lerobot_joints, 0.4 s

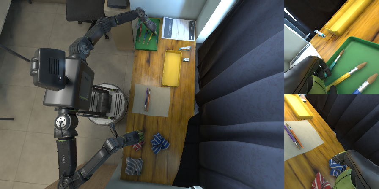R joints 93 80 -84 130 -104 64 -147, 410 -268 952, -1 0 -100, 94 34 -1, 96, tips 15 -12 123, 21 106 124, 4 106 125, -13 107 122, -28 104 102. L joints 28 63 -14 55 90 -62 -51, 483 594 782, 2 0 -100, -95 31 -2, 13, tips 17 -27 107, 18 -66 108, 6 -44 75, -10 -40 66, -21 -39 60. Torso joints 353. Base. Camera 467 -190 1922, -2 20 -98, 100 8 0
{"right_j1.pos": 92.6, "right_j2.pos": 80.0, "right_j3.pos": -84.5, "right_j4.pos": 129.5, "right_j5.pos": -103.6, "right_j6.pos": 64.4, "right_j7.pos": -146.7, "right_grip.pos": 100, "right_thumb_x.pos": 14.9, "right_thumb_y.pos": -12.0, "right_thumb_z.pos": 123.1, "right_index_x.pos": 21.1, "right_index_y.pos": 105.7, "right_index_z.pos": 124.2, "right_middle_x.pos": 3.9, "right_middle_y.pos": 106.3, "right_middle_z.pos": 125.3, "right_ring_x.pos": -12.5, "right_ring_y.pos": 106.7, "right_ring_z.pos": 121.6, "right_little_x.pos": -28.2, "right_little_y.pos": 104.4, "right_little_z.pos": 102.2, "left_j1.pos": 27.9, "left_j2.pos": 63.2, "left_j3.pos": -14.0, "left_j4.pos": 55.0, "left_j5.pos": 89.6, "left_j6.pos": -62.4, "left_j7.pos": -50.7, "left_grip.pos": 14, "left_thumb_x.pos": 17.1, "left_thumb_y.pos": -26.6, "left_thumb_z.pos": 106.7, "left_index_x.pos": 17.8, "left_index_y.pos": -65.8, "left_index_z.pos": 107.8, "left_middle_x.pos": 5.9, "left_middle_y.pos": -43.7, "left_middle_z.pos": 74.6, "left_ring_x.pos": -9.6, "left_ring_y.pos": -40.2, "left_ring_z.pos": 66.1, "left_little_x.pos": -21.2, "left_little_y.pos": -39.0, "left_little_z.pos": 59.6, "t1.pos": 352.5, "forward.pos": 0.0, "left.pos": 0.0, "turn_left.pos": 0.0}

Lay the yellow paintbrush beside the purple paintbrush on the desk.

{"right_j1.pos": 92.6, "right_j2.pos": 80.0, "right_j3.pos": -84.5, "right_j4.pos": 129.5, "right_j5.pos": -103.6, "right_j6.pos": 64.4, "right_j7.pos": -146.7, "right_grip.pos": 100, "right_thumb_x.pos": 14.9, "right_thumb_y.pos": -12.0, "right_thumb_z.pos": 123.1, "right_index_x.pos": 21.1, "right_index_y.pos": 105.6, "right_index_z.pos": 124.3, "right_middle_x.pos": 3.9, "right_middle_y.pos": 106.3, "right_middle_z.pos": 125.3, "right_ring_x.pos": -12.6, "right_ring_y.pos": 106.7, "right_ring_z.pos": 121.6, "right_little_x.pos": -28.2, "right_little_y.pos": 104.3, "right_little_z.pos": 102.2, "left_j1.pos": 29.0, "left_j2.pos": 62.8, "left_j3.pos": -14.6, "left_j4.pos": 54.3, "left_j5.pos": 88.9, "left_j6.pos": -63.1, "left_j7.pos": -51.0, "left_grip.pos": 10, "left_thumb_x.pos": 18.1, "left_thumb_y.pos": -28.6, "left_thumb_z.pos": 106.7, "left_index_x.pos": 17.6, "left_index_y.pos": -63.3, "left_index_z.pos": 107.3, "left_middle_x.pos": 6.0, "left_middle_y.pos": -43.7, "left_middle_z.pos": 73.6, "left_ring_x.pos": -9.6, "left_ring_y.pos": -40.2, "left_ring_z.pos": 66.3, "left_little_x.pos": -20.5, "left_little_y.pos": -39.1, "left_little_z.pos": 59.6, "t1.pos": 352.5, "forward.pos": 0.2, "left.pos": 0.0, "turn_left.pos": 0.0}
